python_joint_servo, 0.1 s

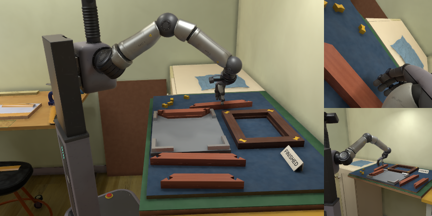R joints 134 28 -29 75 42 -72 -128, 475 -378 49, 0 1 -100, 38 93 1, 46, tips 13 10 104, 17 68 105, 4 69 105, -10 69 102. Torso joints 758. Base. Camera -303 -1294 493, 44 82 -37, 87 -48 -4
arm.servo_j([2.343, 0.486, -0.513, 1.313, 0.725, -1.252, -2.233])
arm.gripper.move(0.046)
arm.move_thumb(0.013, 0.010, 0.104)
arm.move_index(0.017, 0.068, 0.105)
arm.move_middle(0.004, 0.069, 0.105)
arm.move_ring(-0.010, 0.069, 0.102)
torso.move(0.758)
base.move(0.000, 0.000, 0.000)

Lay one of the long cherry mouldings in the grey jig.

arm.servo_j([2.312, 0.501, -0.495, 1.298, 0.719, -1.247, -2.253])
arm.move_index(0.017, 0.069, 0.105)
arm.move_middle(0.004, 0.068, 0.105)
